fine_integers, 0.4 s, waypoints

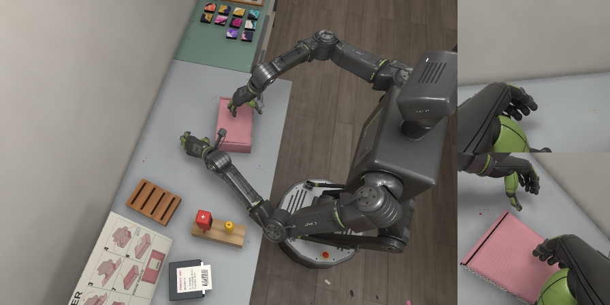R 521 -40 1004, -25 -8 -97, 91 31 -26, 89, tips 15 -5 124, 21 99 125, 4 99 125, -13 99 121, -27 95 107. L 680 99 921, 29 -62 -73, -96 -22 -19, 58, tips 15 -11 124, 21 -84 125, 4 -85 125, -13 -83 122, -27 -84 109. Base. Camera 311 582 2025, 18 -39 -90, -91 -40 -1
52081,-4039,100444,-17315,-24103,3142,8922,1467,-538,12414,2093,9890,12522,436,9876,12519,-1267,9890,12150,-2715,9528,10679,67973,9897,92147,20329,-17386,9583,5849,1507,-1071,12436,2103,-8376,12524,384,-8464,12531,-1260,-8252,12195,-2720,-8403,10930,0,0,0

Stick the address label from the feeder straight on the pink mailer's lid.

52103,-4059,100423,-17316,-24099,3143,8877,1482,-469,12420,2090,9884,12525,438,9907,12506,-1260,9870,12158,-2791,9872,10498,61127,17668,94148,24376,-17547,12648,3225,1515,-2589,12437,2101,-6689,12529,386,-6795,12540,-1260,-6782,12202,-2768,-6958,10939,-4,-4,2
